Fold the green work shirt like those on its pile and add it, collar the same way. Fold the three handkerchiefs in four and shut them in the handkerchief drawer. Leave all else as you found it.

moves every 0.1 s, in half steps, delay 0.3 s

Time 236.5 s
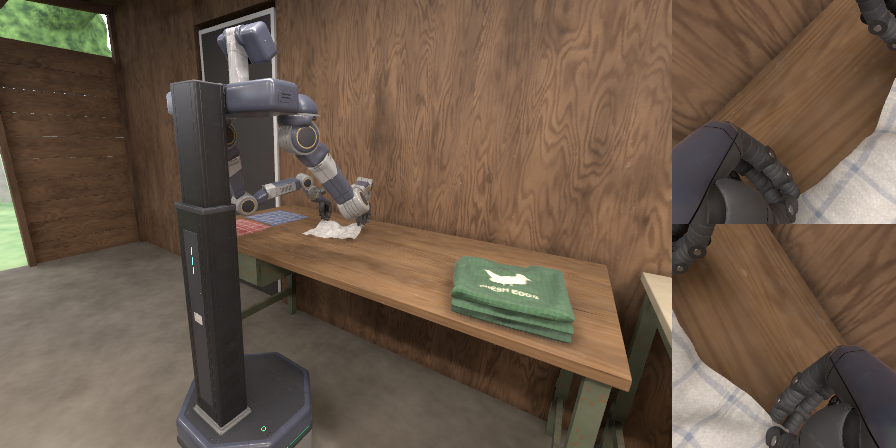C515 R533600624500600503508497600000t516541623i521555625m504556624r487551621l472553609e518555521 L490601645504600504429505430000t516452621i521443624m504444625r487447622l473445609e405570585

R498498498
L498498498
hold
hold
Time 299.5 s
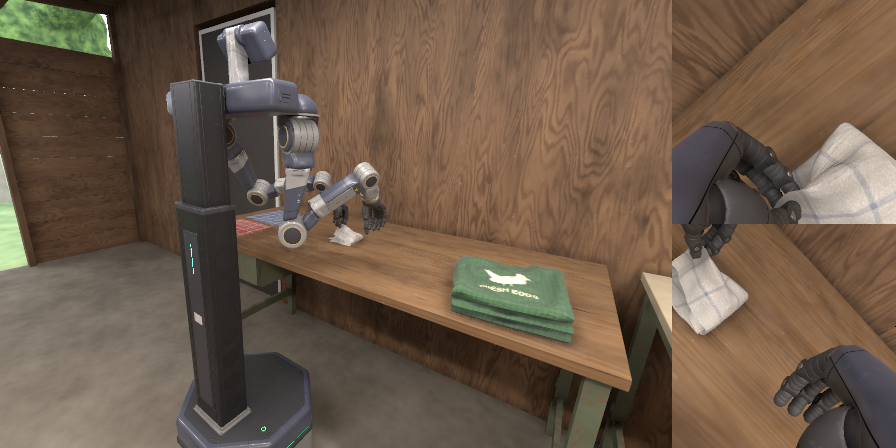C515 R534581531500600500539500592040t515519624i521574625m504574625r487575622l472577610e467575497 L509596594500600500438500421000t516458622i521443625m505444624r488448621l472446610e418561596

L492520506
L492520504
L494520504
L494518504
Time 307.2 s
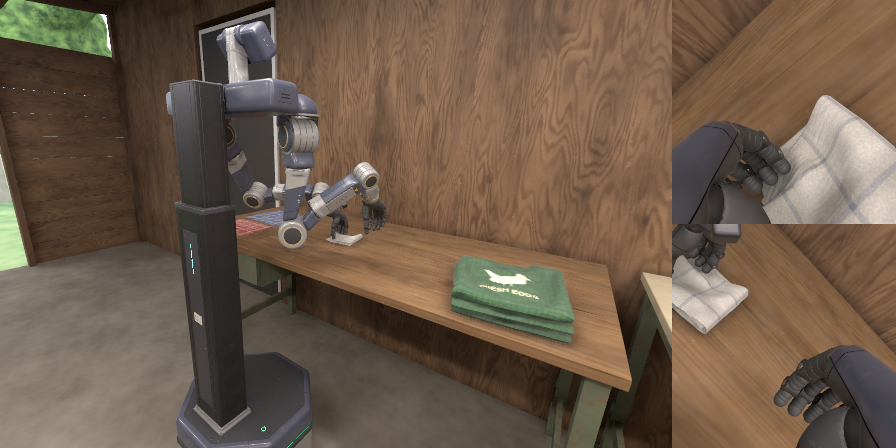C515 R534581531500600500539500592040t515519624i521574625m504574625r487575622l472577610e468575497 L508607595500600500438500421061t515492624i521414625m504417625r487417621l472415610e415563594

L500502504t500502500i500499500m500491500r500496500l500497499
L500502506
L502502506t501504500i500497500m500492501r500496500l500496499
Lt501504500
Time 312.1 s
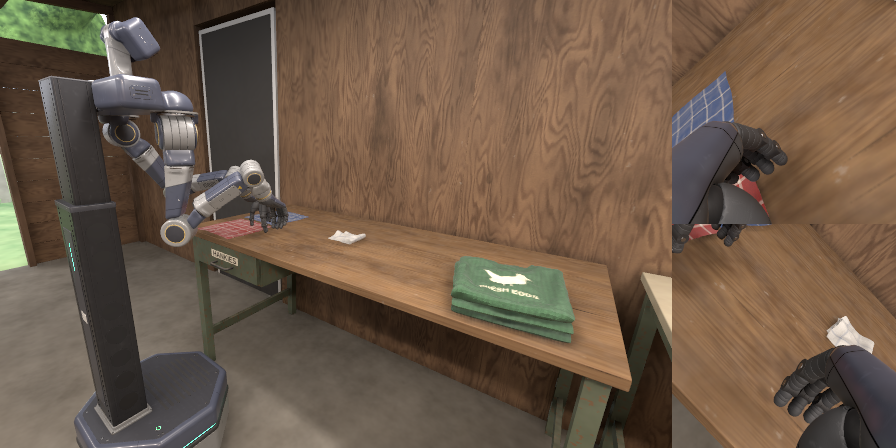C515 R443581530500600500539500592040t515519624i521574625m504574625r487575622l472577610e376575496 L418593596500600499438499421080t515501624i521406625m504405625r487405622l473405607e328559596

hold
R483500517500490500500 L472496511500512500500t500498500i500502500m500501500r500502500l500501500
R467500537500480500500 L445492524500524500500t500497500i500503500m500503500r500503500l500502501
R460500545500478500500 L435490532500528498500t500495500i500504500m500502500
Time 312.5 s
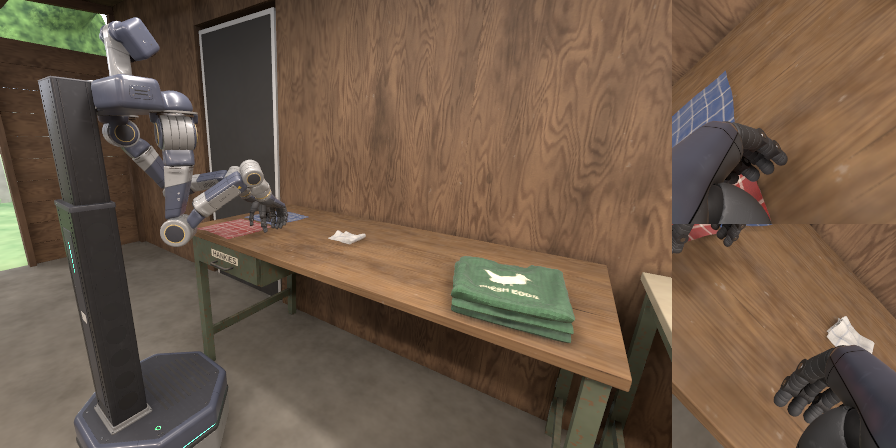C515 R443581530500600500538500592040t515519624i521574625m504574625r487575622l472577610e376575496 L418593596499600499437499422080t515501624i521406625m504405625r487405622l473405607e327559596

R460500545500478500500 L437490530500528500500t500497500m500503500r500503500l500502501
R462502543500478500500e498500492 L439492528500528500500t500496500i500503500l500502501e430518493
R464504543502476500500 L439492528500528500500t500492500i500505500m500503500r500503500l500503501
R466502543502476500500 L439490528500530500500t500498500i500502500m500501500
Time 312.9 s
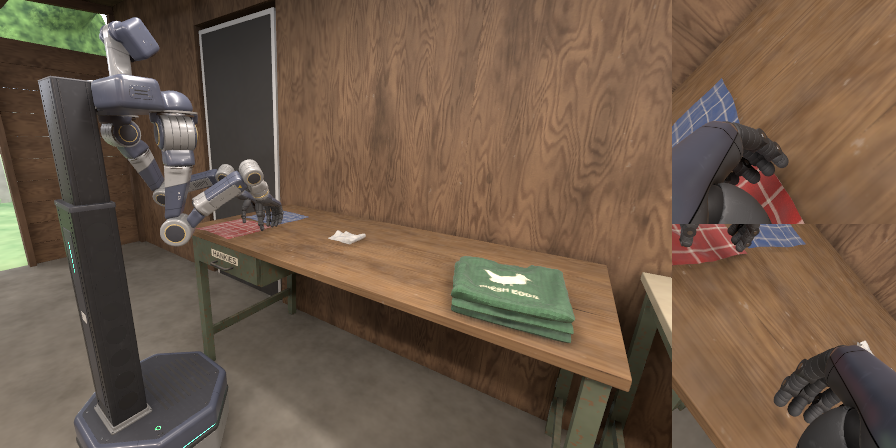C515 R434581540500600499522501598040t515519624i521574625m504574625r487575622l472577610e374575497 L404591603500600499422500437072t515496624i521410625m504409625r487409621l473407608e312565596

R466502541500478500500m500501500 L439490528500530500500t500494500i500504500m500503500r500503500l500502501
R464502543500478500500 L439492528500528500500t499501500i500500501m500503500
R464502543502478500500 L439492530500528500500t499500500i500501500m500504500r500503500l500503500
R464502543502478500500 L439492530502528502500e458500488
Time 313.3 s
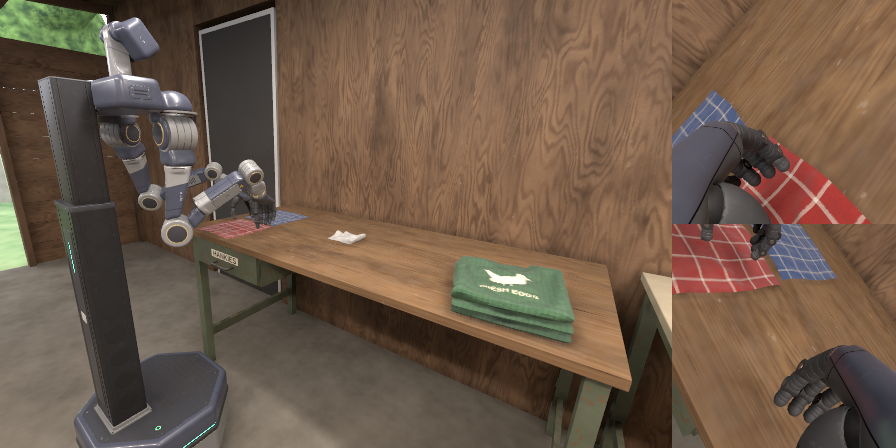C515 R427582550500600499504501600040t515519624i521574625m504575625r487575622l472577610e376575494 L391589609500600499410500456063t516490624i521414625m504411625r487412621l472410609e297569591

R464502543500478500500 L439492528502528502500t500499500i500503500m500503500r500503500l500502500e460496495
R464502543500478500500 L439492528500528500500t500496500i500501500m500501500
R464502541502478500500t500499500i500501500r500501500l500501500 L439490528500530500500t500497500i500503500m500503500r500503500l499496499
R464502541502478500500 L437490530500530502500t500497500m500501500l499499498
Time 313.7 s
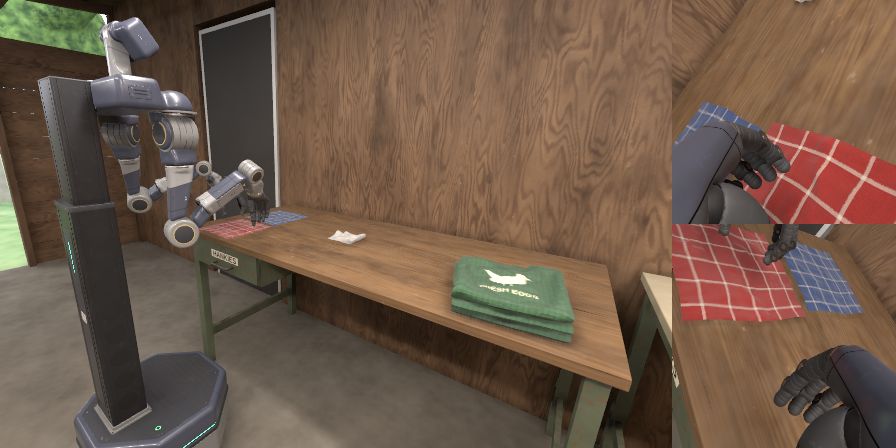C515 R421583559500600499489501599041t515519624i521575625m504575625r487575622l472577610e383575490 L380588615500600500404500473061t515491624i521415625m504415625r487415621l473416611e288569587

R464502543502476500500 L439494528500528502500t500493500i500505500m500503500r500503500l499500498
R460508541502476500500 L451504516500528500500t500499500i500501500m500501500
R455516536502474500500 L464512505500530500500t500495500i500503500m500502500r500502500l500501500
R451520532500474500500 L468516499500530500500t500501500i500501500m500503500
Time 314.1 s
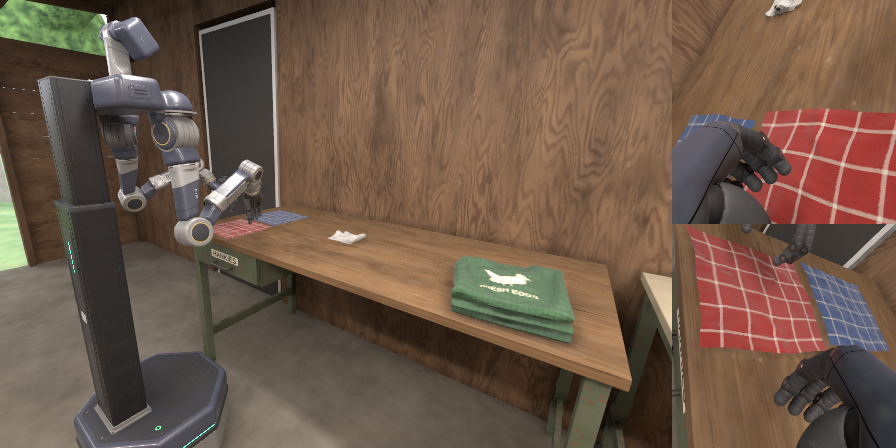C515 R413583568500600500472500596042t515519624i521575625m504575625r487576622l472578610e396573487 L366586622500600500400500495054t515486624i521419625m504417625r487418621l473417610e281568587

R451520532500474500500 L470516497500530500500i500502500m500503500r500502500l500502500
R453520534502474500500 L470516499500530500500t500497500i500502500m500501500
R453520534502474502500 L470516499500530500500t500499500m500502500r500502500l500502500
R453520534502474502500 L468516499500530502500t500496500i500502500m500501500e481488515
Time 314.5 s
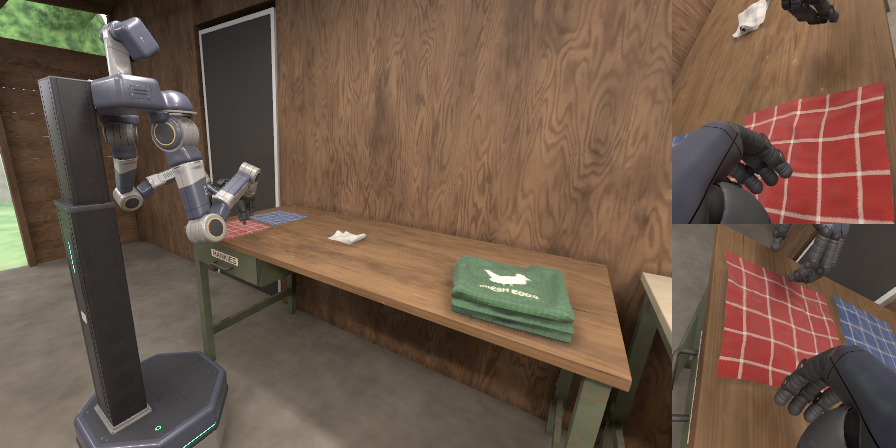C515 R401588578500600499451501587042t515519624i521575625m504575625r487576622l472578610e403572489 L358590622501600500402501521049t515485624i521421625m504420625r488420622l473418609e278567587

R453518534502474500500 L468516499500530502500t500499500m500503500r500502500l500502500
R453518534500474500500 L468516499500530500500t500497500i500502500m500501500
R453520534500474500500 L468516497500530500500t499500500m500503500r500502500l500502500
R453520534502474500500 L470516499500530500500t500497500i500502500m500501500
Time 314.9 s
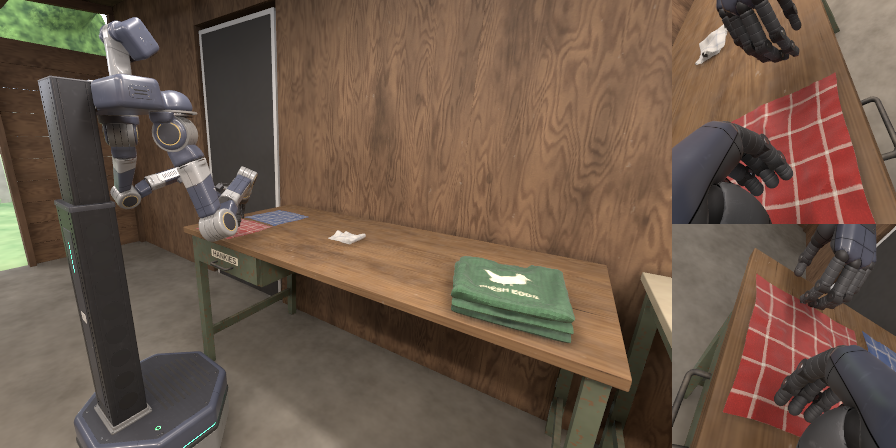C515 R391592586500600500435500576042t515519624i521575625m504575625r487576622l472578610e411569496 L351593623500600500410500543044t515482624i521423625m504422625r488422622l473421609e274565589

R455518530502476500500 L472514499500528500500t500501500i500501500m500502500
R473510519502486500500 L482508497500518500500
R492502506
hold
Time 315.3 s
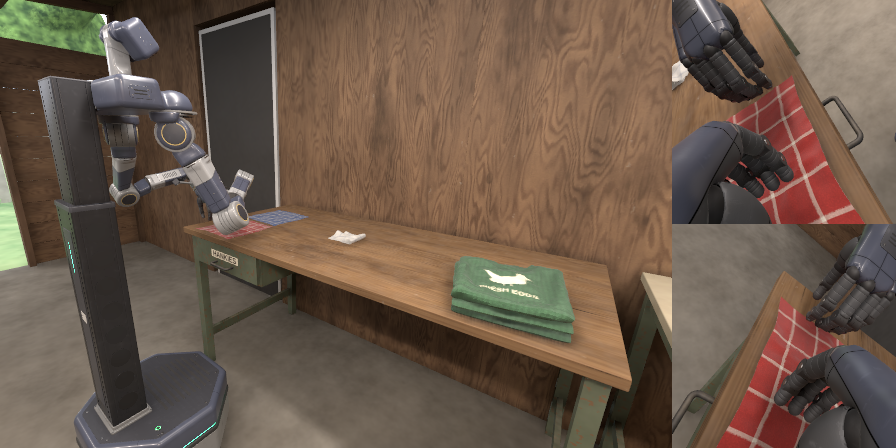C515 R382596593500600500422500563042t515519624i521575625m504575625r487576622l472578610e417565506 L346597623501600500420501560041t515480624i521425625m504424625r488424622l473422609e272563591

hold
hold
hold
R500500496 L502500498
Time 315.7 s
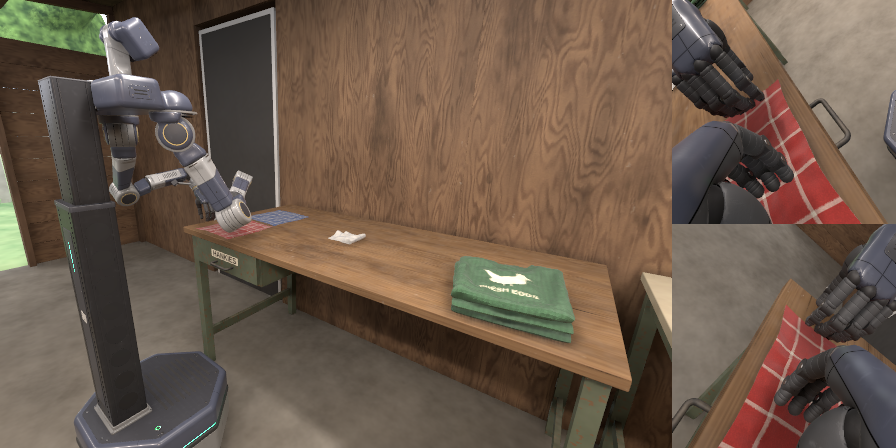C515 R381597594500600500421500562042t515519624i521575625m504575625r487576622l472578610e417565507 L345597623501600500421501562042t515482624i521425625m504425625r488424622l473422609e272563592

hold
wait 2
R498514492 L498514490
R498530488 L497528484
R499534486e491508482 L495534480
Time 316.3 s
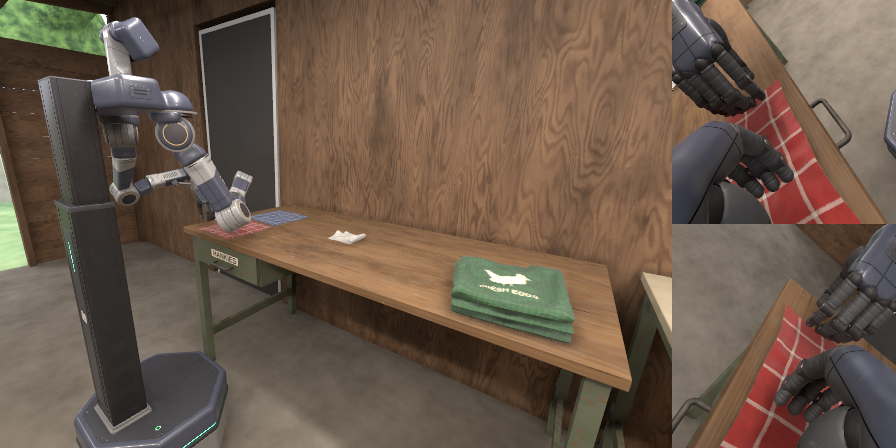C515 R381597594500600500422500562042t515519624i521575625m504575625r487576622l472578610e417565507 L345597623501600500421501562042t515482624i521425625m504425625r488424622l473422609e272563592

R499532486e491508484 L495532482
R498528490 L496528488
R498522496 L498522494
R500516498 L500518498
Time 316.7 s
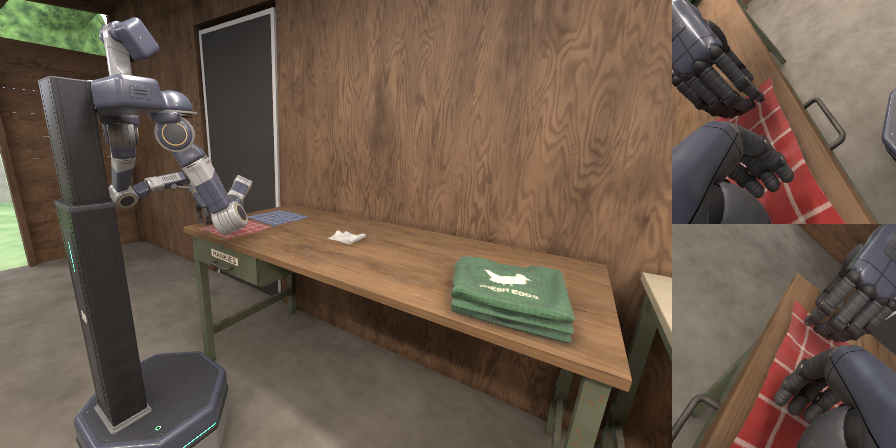C515 R381603591500600500422500562042t515519624i521575625m504575625r487576622l472578610e414567503 L344603619501600500421501562042t515482624i521425625m504425625r488424622l473422609e273566586

R502514498 L500512500
L500506498
Li500499500
R500506500
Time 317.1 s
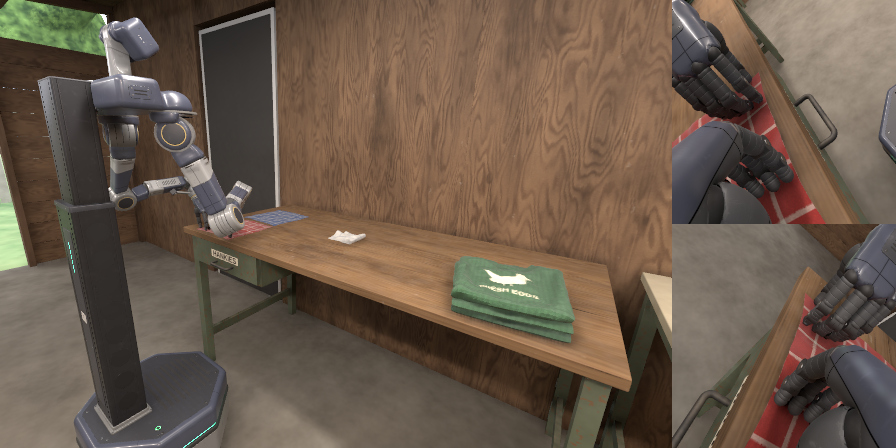C515 R380608591500600501422500562042t515518624i521575625m504575625r487576622l472578610e412568502 L344608619501600500421501562042t515482624i521425625m504425625r488424622l473422609e273567584

hold
Rr500497500l500497500 Lr500503500l500502500
Rt500505500i500498500m500499500r500494500l500494500 Lt501495500i500502500m500501500r500506500l500506500
R500506500t501506500i500497500 Lt501494499
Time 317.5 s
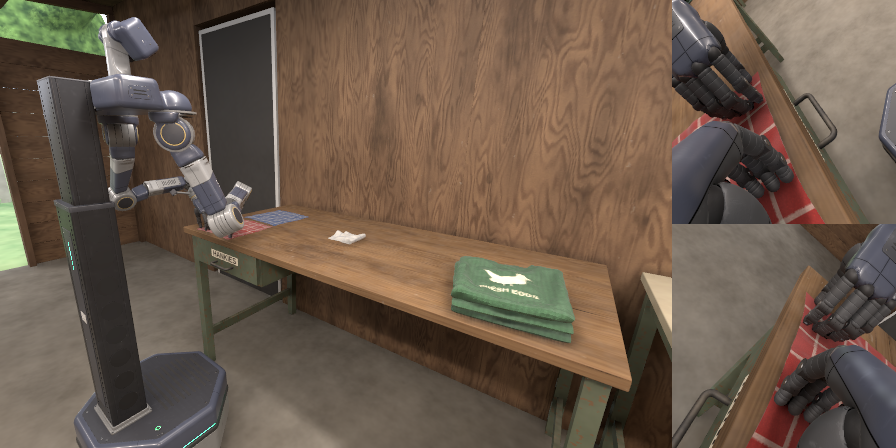C515 R380608591500600501422500562042t515518624i521575625m504575625r487576622l472578610e413568502 L344608619500600500421500562042t515482624i521425625m504425625r488424622l473422609e273567584

L502506498i500503500r500504500
R498506500t500505500i500497500m500499500r500498500 Lt500495500m500501500l500502500
Rt500505499i500496499m500498500l500499500 L500506498t500497500m500501500r500502500l500502500
R498506500r500498500l500498500 L500506498t500497500i500502500m500501500
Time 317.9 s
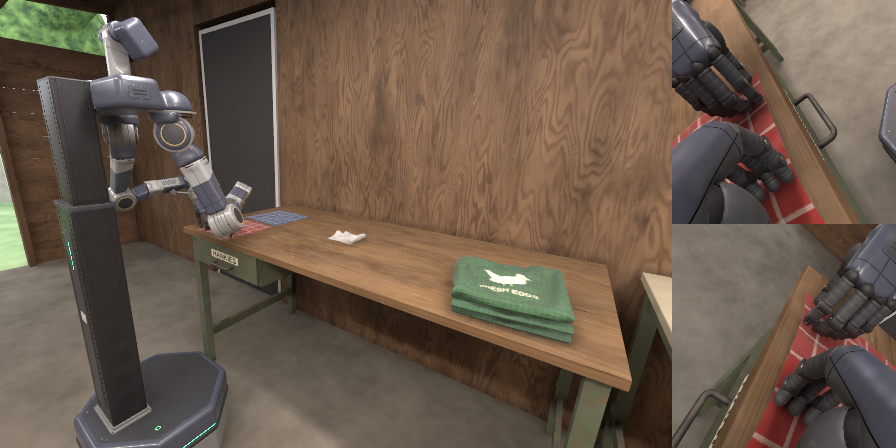C515 R380608591500600500421500562039t515520624i521575625m504574625r487571622l472572610e413568502 L344608618500600500421500562039t515479624i521426625m504426625r488429622l473427609e273567584

R498506500m500498500 Lt500496500i500503500m500502500r500502500l500502500
R498506500t500503500i500498500 L500506498
L500506498i500503500m500502500l500502500
R498506500r500499500l501499500 L502506498t500497500i500504500m500502500r500502500l500502500
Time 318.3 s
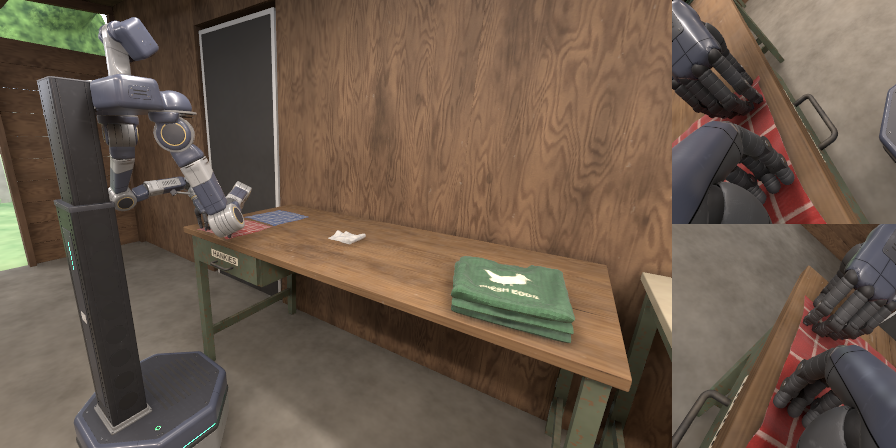C515 R380608591500600500422500562033t515524623i521571625m504573625r487569622l472571610e413568502 L345608618501600500421501562034t515477624i521428625m504427625r488432622l472429609e273567584

Rt501503500i500498500m500499500l501498500 Lt501497499
R498506500m500498500r500498500 Lt501496499m500502500r500502500l500502500
R496506500 L500506498i500503499r500502500
Rt500503500i500498500 Lt500498500
